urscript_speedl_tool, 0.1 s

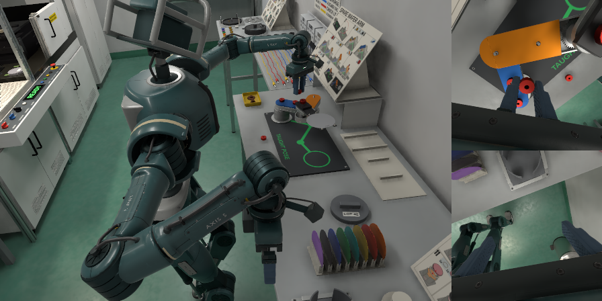R 36 574 417, 1 100 0, -4 0 -100, 110. L 248 654 1255, 0 100 -1, -82 -1 -57, 23. Base. Camera 837, -5 60 80, 100 9 0

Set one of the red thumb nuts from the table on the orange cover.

speedl(in_tool([0.000, 0.000, 0.000, 0.00, 0.00, 0.00]), a=5) # right
rq_move(0) # right
speedl(in_tool([0.123, -0.166, -0.032, 0.05, 0.08, -0.83]), a=5) # left
rq_move(231) # left
set_base([0.000, 0.000, 0.00])
